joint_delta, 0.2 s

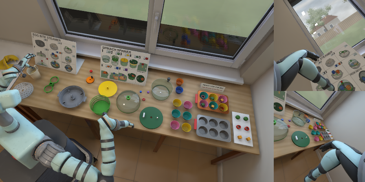R joints 19 83 11 126 105 -129 117, 422 -430 281, 0 -1 -100, 77 -64 0, 81, tips 13 -10 103, 18 89 104, 3 90 105. L joints -8 46 32 134 44 -62 59, 442 460 266, 68 2 -73, -68 -36 -64, 81, tips 13 10 103, 18 -89 104, 3 -90 105. Torso joints 227. Base. Camera 144 -679 1354, 44 27 -86, 57 -82 3

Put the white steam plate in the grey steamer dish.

R500498499500498500499500t500500500i500500500m500500500 L518553495491685334490500t500500500i500500500m500500500 B500500500
